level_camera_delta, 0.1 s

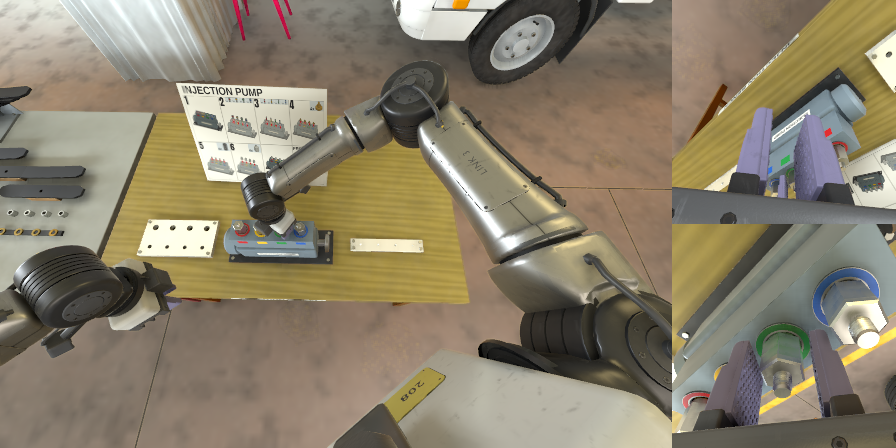R -151 613 240, -1 100 0, 83 1 -56, 38. L -318 473 43, 0 100 0, -56 0 83, 20. Base. Camera 792, 0 93 38, 100 0 0

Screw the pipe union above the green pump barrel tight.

R499499500500498499462 L500500500 B500500500
